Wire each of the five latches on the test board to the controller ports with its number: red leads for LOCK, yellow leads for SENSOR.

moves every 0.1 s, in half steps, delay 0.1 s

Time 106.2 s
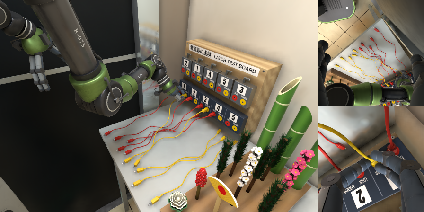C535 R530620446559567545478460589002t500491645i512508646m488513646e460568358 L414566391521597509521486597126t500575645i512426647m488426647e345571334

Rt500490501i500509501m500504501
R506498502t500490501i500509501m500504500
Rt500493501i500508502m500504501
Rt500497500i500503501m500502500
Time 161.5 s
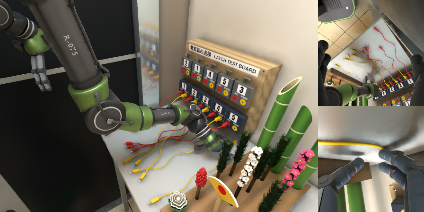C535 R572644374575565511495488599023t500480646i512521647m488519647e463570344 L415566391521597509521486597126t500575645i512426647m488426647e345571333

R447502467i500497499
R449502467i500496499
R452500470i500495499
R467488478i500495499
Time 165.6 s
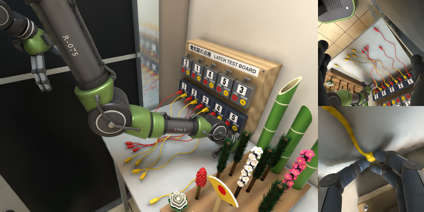C535 R578645387535567566433469567001t500490645i512512647m488504646e469569341 L415566391521597509521486597126t500575645i512426647m488426647e345571334

Rt500529480i500468482m500482488
Rt500527482i500467481
hold
hold
R491488495498504499500
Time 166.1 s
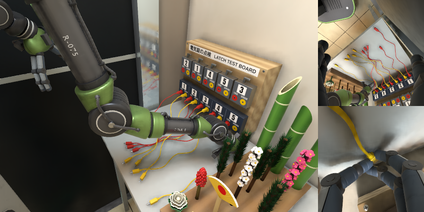C535 R578645387535567566433469568000t500494642i512513647m488497641e469569341 L415566391521597509521486597126t500575645i512426647m488426647e345571334

R484478491498512499500
R471466486500534500500t500525485i500468482m500487492
R458460480500554500500t500520489i500472485m500490494
R449454474500568500500t500514493i500476488m500495497
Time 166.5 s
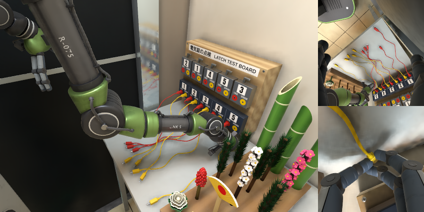C535 R574640385545567558446469578000t500494642i512513647m488497642e461570340 L415566391521597509521486597126t500575645i512426647m488426647e345571333

R446448471501568498500t500513494i500478489m500496498
R442440463501552498500t500516492i500475487m500493496
R438430460502532499500t500523487i500475488m500489494
R443418459t500526484i500473486m500487492
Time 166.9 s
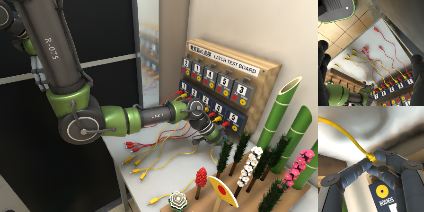C535 R565632380562567541473470591000t500493643i512513647m488498642e452571337 L415566391521597509521487597126t500575645i512426647m488426647e345571334

R450408463504506501500t500528481i500470484m500485490
R462412465512502508500t500528479i500468482m500484489
R472428465521500514500t500528480m500484490
R492464477523498515500i500467482
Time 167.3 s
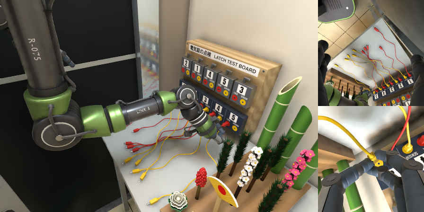C535 R557617373562567541478465591000t500495642i512514648m488497641e441571331 L415566391521597509521486597126t500575645i512426647m488426647e345571334

R510498492520498512500t500523485i500470485m500488493
R530524510t500518490i500475488m500492496
R540534519t500513493i500479491m500496498
R531526517t500511495i500482492m500498499
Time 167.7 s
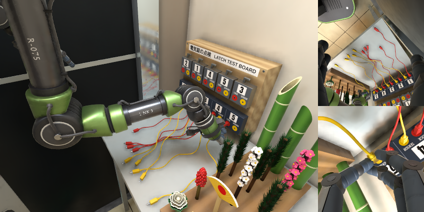C535 R560617373557566549479454586000t500495642i512514648m488498642e443571333 L415566391521597509521486597126t500575645i512426647m488426647e345571334

R514514508
hold
hold
hold
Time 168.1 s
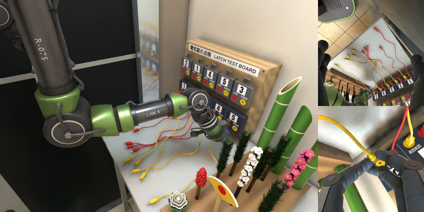C535 R563620375557566549480454586000t500494643i512514648m488499643e446571334 L415566391521597509521486597126t500575645i512426647m488426647e345571334

R514496504499492502500
R527496507499484502500
R536496512499482502500
R532498511499486502500
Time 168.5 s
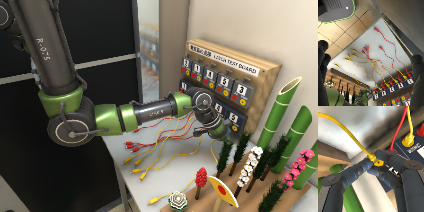C535 R566619376553567552474454585000t500494643i512514648m488499643e450571336 L415566391521597509521486597126t500575645i512426647m488426647e345571334

R524496511
R514498508
R509498506
R505498504
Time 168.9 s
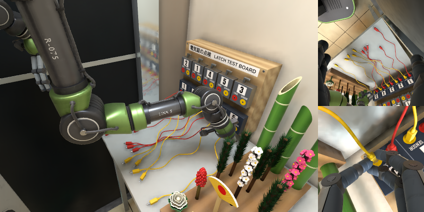C535 R570619378551567554471454584000t500494643i512514648m488499643e454571337 L415566391521597509521486597126t500575645i512426647m488426647e345571334

R505498504
R507498504
R513498506
R518498509500500500500
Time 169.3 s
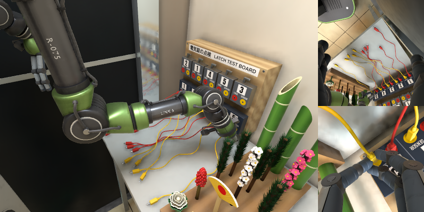C535 R571619379551567554472454584000t500494643i512514648m488499643e456571338 L415566391521597509521486597126t500575645i512426647m488426647e345571334

R525500515t500514492i500481492m500495497
R528502518t500518490i500478490m500492496
R527498516t500521488i500475489m500490495
Rt500523486i500473487m500487493
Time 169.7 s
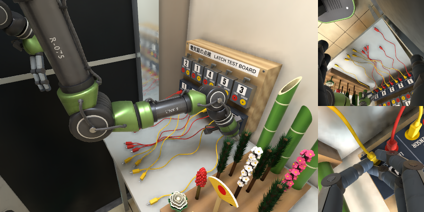C535 R574620381550568554472454584000t500495642i512514648m488498642e460571339 L414566391521597509521486597126t500575645i512426647m488426647e345571333

R516498509t500525483i500470484m500485491
Rt500528480i500467482m500483489
Rt500527481
R512496508m500485490
R503494503
R495494496
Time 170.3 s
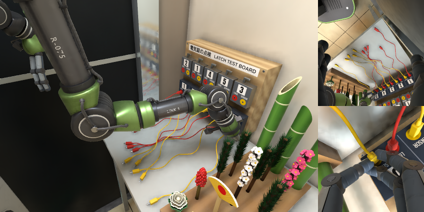C535 R574620381550568554472454584000t500496641i512514647m488496641e460571339 L414566391521597509521486597126t500575645i512426647m488426647e345571334

R493494496
Rt500521487i500474488m500489493
R495494503t500508496i500491497m500496498
R496494505t500499500i500501500m500501500
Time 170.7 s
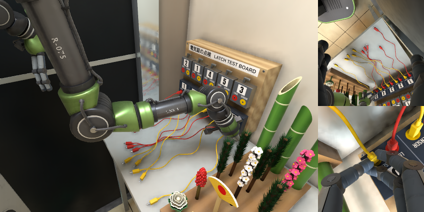C535 R574620380550568554472454584000t500496642i512514648m488496641e458571338 L415566391521597509521487597126t500575645i512426647m488426647e345571334

Rt500498500i500502500m500502500
R498496506t500498500i500503500m500503500
Rt500498499i500504499m500504500
Rt500495501m500514503
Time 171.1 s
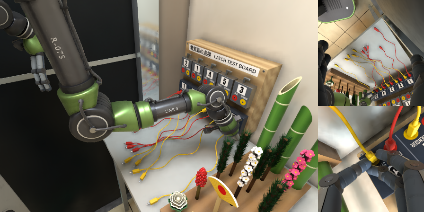C535 R574619381551567554472454584000t500491642i512516648m488498642e458571339 L415566391521597509521486597126t500575645i512426647m488426647e345571333

Rt500492502i500501499m500515504
Rt500491503m500516505
R498498499m500517505
R494498498497506497500t500498502m500518506
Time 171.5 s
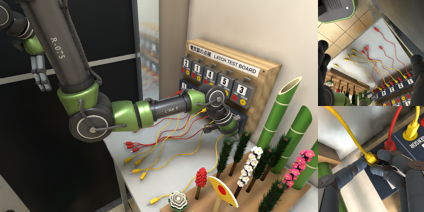C535 R573619381551568554472454584012t500484644i512518647m488506642e458571339 L415566391521597509521486597126t500575645i512426647m488426647e345571334

R489500495495510495500t500500501i500499500m500518506
R485502496494514492500m500517505
R483504493494514490500m500514504
R486502496496512493500
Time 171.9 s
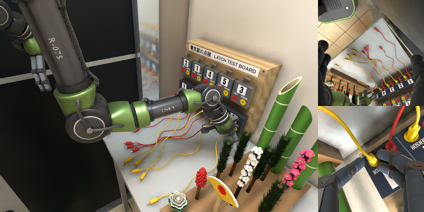C535 R572619380555567550475457587020t500481646i512518647m488519647e456571338 L415566391521597509521486597126t500575645i512426647m488426647e345571334

hold
R497498497m500496499
Rm500493499
Rm500492498
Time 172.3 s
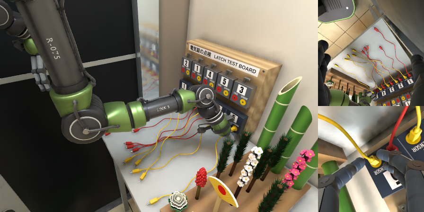C535 R570620380559566545478459589023t500481646i512517647m488526649e454571337 L415566391521597509521486597126t500575645i512426647m488426647e345571334

Rm500494499
Rm500496499
hold
R497498497
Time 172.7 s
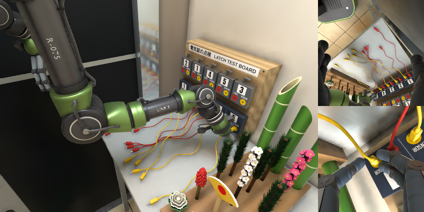C535 R570620380559567545478459589019t500481646i512517647m488518647e454571337 L415566391521597509521486597126t500575645i512426647m488426647e345571334

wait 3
Rt500505500i500495500m500495500
R499500498t500506500m500494500
Rt500506500i500494500m500494500
Rt500506500i500494500m500494500
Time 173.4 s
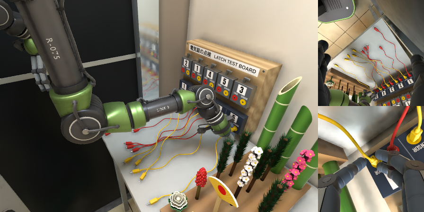C535 R570620380559567545478459589013t500485646i512514647m488515647e453571337 L415566391521597509521486597126t500575645i512426647m488426647e345571334

R498500499t500506499i500494499m500493499
Rt500506500i500494500m500492499
Rt500501500i500495500m500491499
Rt500505497i500497498m500493497
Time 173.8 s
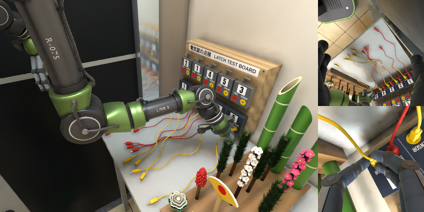C535 R570620380560566545478459589004t500490646i512508647m488513648e453571337 L415566391521597509521486597126t500575645i512426647m488426647e345571334

Rt500507496i500496497m500492496
Rt500509497i500495498m500491496
hold
hold
R501504498i500495498
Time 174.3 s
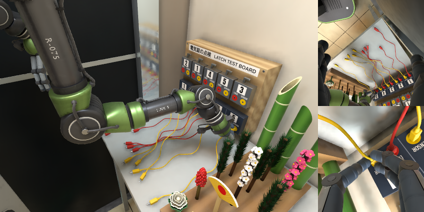C535 R570620379560566545478459589001t500491646i512507647m488511648e453571337 L415566391521597509521486597126t500575645i512426647m488426647e345571334

R502504499
R506502502
R511502505
R514502508
R518502509
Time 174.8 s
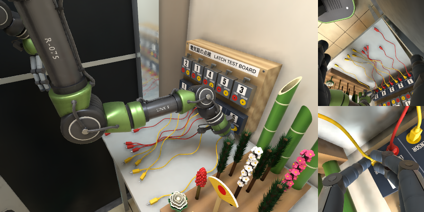C535 R570620379559567545478459589000t500491646i512507647m488511647e454571337 L414566391521597509521486597126t500575645i512426647m488426647e345571333

R523500513
R525500513
R527500514
R525500513501500498500
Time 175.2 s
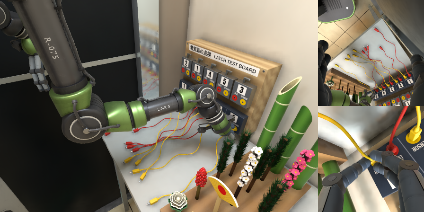C535 R570620380559567545478459589001t500491646i512507646m488510647e455571338 L414566391521597509521486597126t500575645i512426647m488426647e345571333

hold
hold
R513500506
R504498501
R502498501t500504497i500499499m500497498
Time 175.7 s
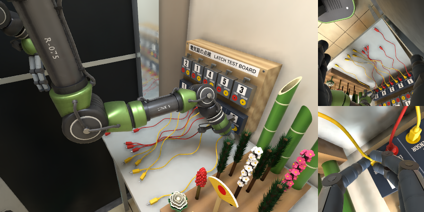C535 R570619380559567545478460589001t500491646i512507646m488510647e455571338 L414566391521597509521486597126t500575645i512426647m488426647e345571333

Rt500496499i500506500m500503499
Rt500491499i500510500m500507499
Rt500491500i500511501m500508500
Rt500493501i500509501
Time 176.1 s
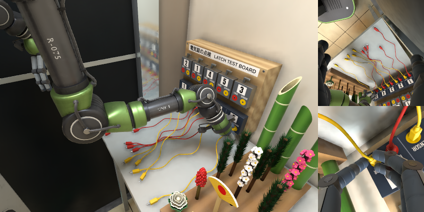C535 R571620380559567545478459589011t500485645i512513646m488513646e454571337 L415566391521597509521486597126t500575645i512426647m488426647e345571334

Rt500497500i500504500
Ri500501500m500501500
hold
Ri500499500
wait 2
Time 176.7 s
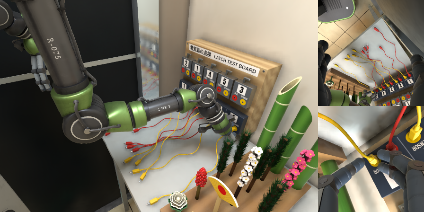C535 R571619380559567545478459589020t500481645i512518647m488518646e454571338 L415566391521597509521486597126t500575645i512426647m488426647e345571334

R491494494
R484488489t500499500i500501500m500501500
R474476482
R465466478
R455452473i500501500
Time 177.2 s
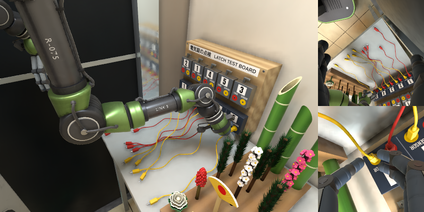C535 R569618379559567545478459589021t500480645i512518647m488518646e452571337 L415566391521597509521487597126t500575645i512426647m488426647e345571334

R454448471
R467460478
hold
R495494496
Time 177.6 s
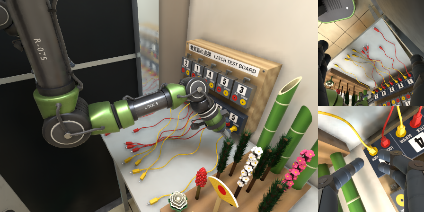C535 R561610374559567545478459589022t500480645i512519647m488519646e444571333 L415566391521597509521486597126t500575645i512426647m488426647e345571334

hold
hold
hold
hold
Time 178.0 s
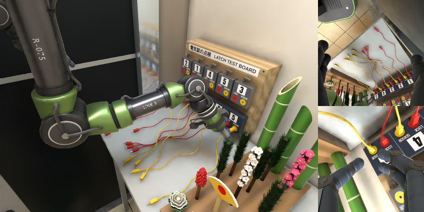C535 R561609374559567545478459589022t500480645i512519647m488519646e444571333 L415566391521597509521486597126t500575645i512426647m488426647e345571334

R499494498 L499494498
R499482498e500484500 L499482498e500484500
R498462499e500466500 L498464499e500466500
R498446499e500450500 L498446499e502450501
R498436499e500446500 L497438497e505446504
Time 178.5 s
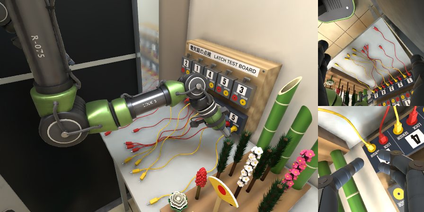C535 R561605374559567545478459589022t500480645i512519647m488519646e444566333 L415562391521597509521486597126t500575645i512426647m488426647e346566334

R497438497e500448500 L497438497e505446504
R499442498e500448500 L497444497e504448501
R499452498e500450500 L499452498e496450499
R499466498e500454500 L499466498e491454494
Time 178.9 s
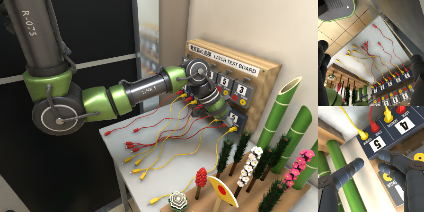C535 R561596374559567545478459589022t500480645i512519647m488519646e444559333 L415553391521597509521486597126t500575645i512426647m488426647e346559334

hold
hold
hold
L498498499
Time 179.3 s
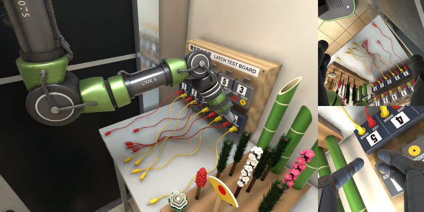C535 R561592374559567545478459589022t500480645i512519647m488519646e444553333 L415549391521597509521487597126t500575645i512426647m488426647e345553333

hold
hold
R479458523536522495500
R460418547571544492500
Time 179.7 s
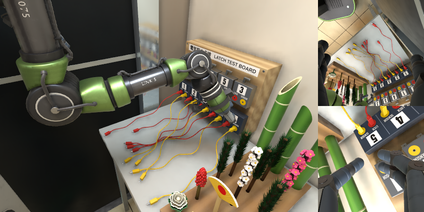C535 R561592374559567545478459589022t500480645i512519647m488519646e444553333 L415549391521597509521486597126t500575645i512426647m488426647e345554334

R443400563596560497500
R438408566602564507500
R436434566602564520500
R436460566599564531500
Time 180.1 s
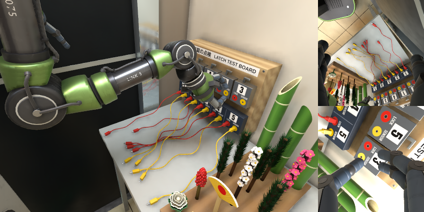C535 R553575385577539550505417556022t500480645i512519647m488519646e434552327 L415549391521597509521486597126t500575645i512426647m488426647e345554334

R433496563593566546500
R429526562586566559500
R423560560572568570500
R420584559560566577500
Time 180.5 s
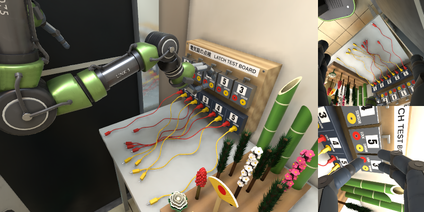C535 R543574395585536539537407503022t500480645i512519647m488519646e433551323 L415549391521597509521486597126t500575645i512426647m488426647e345554334

R415604553546566583500
R413616547533564586500
R408622539520564586500
R406624534508562585500
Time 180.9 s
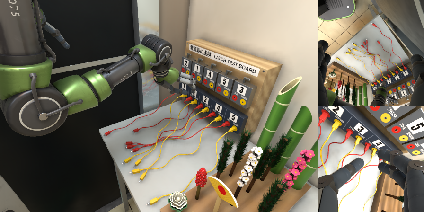C535 R526594405569570518568445452022t500480645i512519647m488519646e440553325 L415548391521597509521486597126t500575645i512426647m488426647e345554334

R403620529498562584500
R399616526489564584500
R395610521479566585500
R391602520468568587500
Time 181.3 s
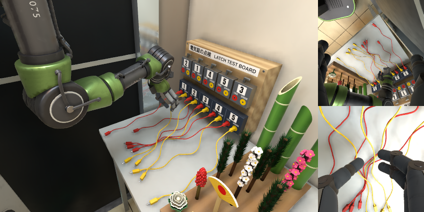C535 R508616410529596496563478426022t500480645i512519647m488519646e449554334 L415549391521597509521486597126t500575645i512426647m488426647e345554334

R391586518457568588500
R396572517450566586500
R409554514445560580500
R420544511446552570500
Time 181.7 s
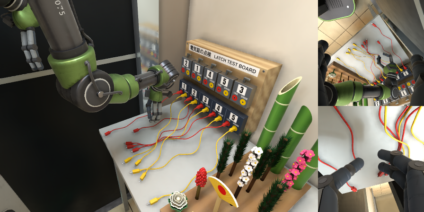C535 R490631412478593472542484411022t500480645i512519647m488519646e458553346 L415549391521597509521486597126t500575645i512426647m488426647e345554334

R439540502457538550500
R455540496473522532500
R473528493488510515500
R487514494
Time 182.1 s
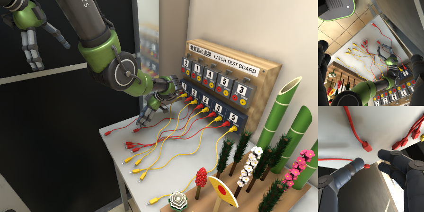C535 R477638413440569459527469409022t500480645i512519647m488519646e471548362 L415549392521597509521486597126t500575645i512426647m488426647e345554334

hold
hold
hold
hold
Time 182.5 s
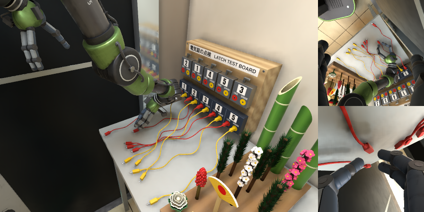C535 R476640413438567459526468409022t500480645i512519647m488519646e472547364 L415549391521597509521486597126t500575645i512426647m488426647e345554333

R499498498
R497502495t500501500i500499500m500499500
R493512494501502498500t500505499i500495499m500496499
R491520494t500501500i500499500m500499500
R493522494t500510496i500492497m500492497
R497518497t500501501i500498501m500498501
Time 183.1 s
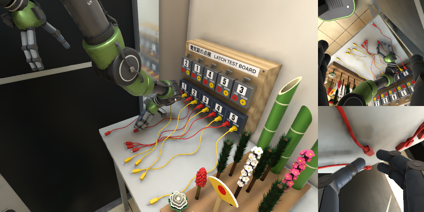C535 R475642412438567460525468409017t500483645i512516646m488517646e472547364 L415549391521597509521486597126t500575645i512426647m488426647e345554334

R499512498t500502501i500497501m500497501
Rt500500502i500498501m500498501
Rt500503501i500495500m500496500
R499500498t500503501i500495500m500495500
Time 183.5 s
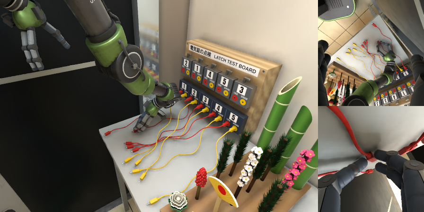C535 R475645412438567460525468408010t500486645i512513647m488513646e474545366 L415549392521597509521487597126t500575645i512426647m488426647e345553334

Rt500499500i500499500
Ri500500499m500496500
Rm500495500
Rt500508497i500492497m500495497
